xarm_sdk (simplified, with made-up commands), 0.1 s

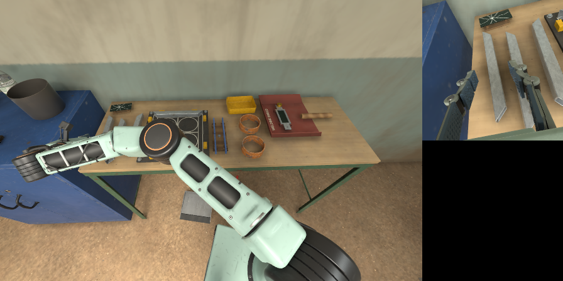R 298 734 903, 75 31 -58, 39 -92 0, 59. Base. Camera -8 155 1453, 59 16 -79, 26 -97 0
arm.set_servo_cartesian([297.9, 733.9, 902.6, 179.6, -54.2, 23.1])
arm.set_gripper_position(363)
base.move(0.0, 0.0, 0.0)

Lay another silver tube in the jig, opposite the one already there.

arm.set_servo_cartesian([297.6, 734.9, 891.6, 179.8, -54.5, 22.8])
